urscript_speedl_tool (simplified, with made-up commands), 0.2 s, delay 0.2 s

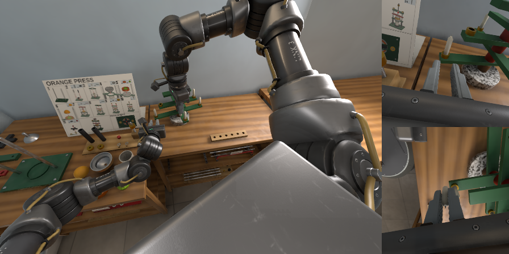R -49 390 433, 1 100 0, -42 0 91, 11. L -186 481 439, -16 31 94, 99 0 17, 20. Camera 591, 0 76 65, 100 0 0

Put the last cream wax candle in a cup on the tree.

right: speedl(in_tool([0.089, 0.192, 0.046, 0.00, 0.00, 0.00]), a=5)
right: rq_move(239)
left: speedl(in_tool([0.000, 0.000, 0.000, 0.00, 0.00, 0.00]), a=5)
left: rq_move(209)
